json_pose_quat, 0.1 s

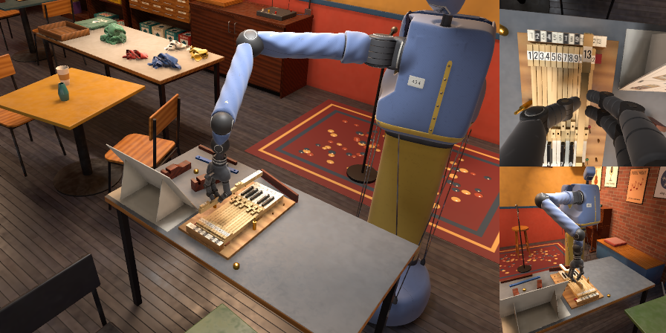R 710 -691 149, 2 -5 -100, -21 -98 4, 6, tips 0 -14 176, 15 14 177, -15 14 178. Base. Camera 1999 87 1293, -75 -37 -55, -45 89 2
{"arm": {"position": [0.710, -0.691, 0.149], "rotation": [0.023, 0.994, -0.104, 0.011], "gripper": 0.006, "thumb": [0.000, -0.014, 0.176], "index": [0.015, 0.014, 0.177], "middle": [-0.015, 0.014, 0.178]}, "base": [0.000, 0.000, 0.000]}

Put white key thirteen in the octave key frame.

{"arm": {"position": [0.703, -0.724, 0.134], "rotation": [0.026, 0.994, -0.105, 0.011], "gripper": 0.000, "thumb": [0.000, 0.010, 0.164], "index": [0.015, -0.003, 0.170], "middle": [-0.015, -0.005, 0.169]}}
